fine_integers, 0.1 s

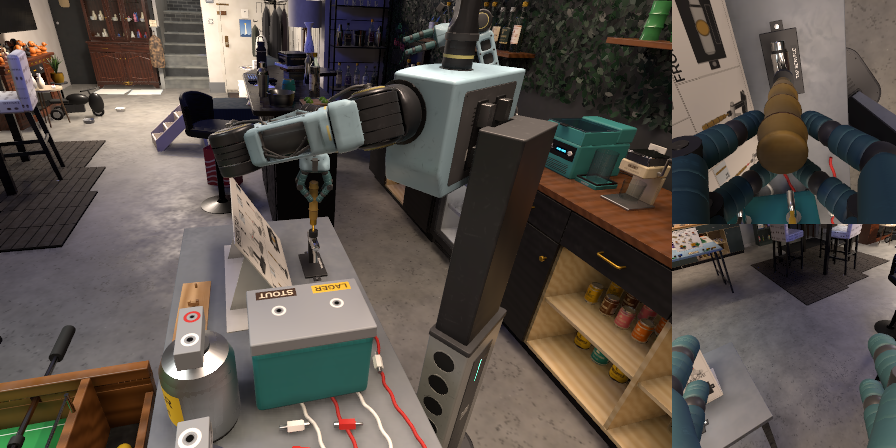R 433 -399 638, 83 44 -35, 45 -89 -7, 112, tips 19 -66 131, 19 66 131, -19 66 131, -19 -66 131. L 373 90 264, 0 0 -100, -67 -74 0, 22, tips 19 18 131, 19 -20 131, -19 -11 129, -19 13 129. Base. Camera -352 790 735, 59 -65 -49, -72 -69 4
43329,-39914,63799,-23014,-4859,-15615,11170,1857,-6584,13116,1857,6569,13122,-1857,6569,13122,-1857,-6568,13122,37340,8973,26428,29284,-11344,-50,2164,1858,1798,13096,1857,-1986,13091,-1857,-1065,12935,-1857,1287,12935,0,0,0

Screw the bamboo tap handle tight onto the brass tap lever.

43307,-39911,63808,-23011,-4862,-15633,11170,1857,-6583,13116,1857,6567,13123,-1857,6567,13123,-1857,-6567,13122,37376,9042,26491,29087,-11856,-70,590,1858,198,12496,1857,414,12191,-1857,535,12135,-1857,-168,12278,-1,-11,-3
